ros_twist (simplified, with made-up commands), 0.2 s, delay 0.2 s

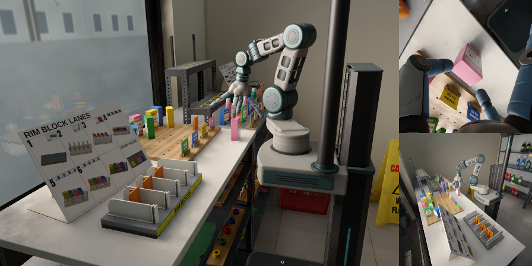R 336 -249 1006, 17 0 -98, 2 100 0, 63, tips 0 -41 158, 124 0 138, 0 41 157, -123 0 139. Base. Camera 5 1202 1395, 32 -89 -31, -94 -33 -4

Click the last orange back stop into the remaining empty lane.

twist: {linear: {x: 0.000, y: 0.000, z: 0.000}, angular: {x: 0.00, y: 0.00, z: 0.00}}
gripper: {position: 0.075}
thumb: {thumb_x: 0.000, thumb_y: -0.046, thumb_z: 0.013}
index: {index_x: -0.023, index_y: 0.000, index_z: 0.020}
middle: {middle_x: 0.000, middle_y: 0.044, middle_z: 0.013}
ring: {ring_x: 0.024, ring_y: 0.000, ring_z: 0.019}
cmd_vel: {linear: {x: 0.000, y: 0.000}, angular: {z: 0.00}}
